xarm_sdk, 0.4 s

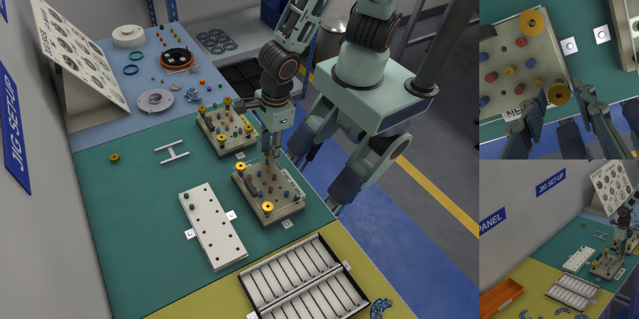R 362 55 87, 0 0 -100, -11 -99 0, 37. Base. Camera 724 527 756, -32 -56 -77, -87 49 0
arm.set_servo_cartesian([361.8, 55.4, 86.6, 180.0, 0.0, -6.5])
arm.set_gripper_position(226)
base.move(0.0, 0.0, 0.0)

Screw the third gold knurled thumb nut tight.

arm.set_servo_cartesian([361.8, 55.4, 86.2, 180.0, 0.1, 41.6])
base.move(-0.1, -0.1, 0.0)
